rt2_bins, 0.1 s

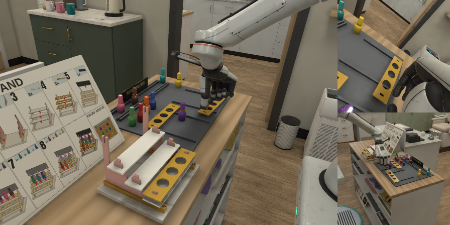R 525 -173 61, 0 1 -100, -7 -100 -1, 7, tips 25 46 154, 25 87 157, 9 62 105, -14 58 93, -30 55 84. Base. Camera 299 673 509, 36 -79 -49, -90 -44 4

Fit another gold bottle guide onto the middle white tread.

0 129 109 127 128 128 128 242 128 128 128 128 128 128 128 128 128 128 128 128 128 128 128 128 128 128
